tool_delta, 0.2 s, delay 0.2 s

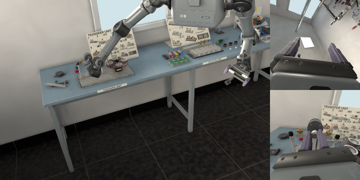R -432 875 1804, -34 0 94, 91 -26 33, 23. L 430 672 1079, -47 -28 -84, 74 40 -55, 94. Base. Camera 1871, -5 55 84, 100 9 0

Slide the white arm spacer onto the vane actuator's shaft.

R499500503500500500477 L500500500 B500500500
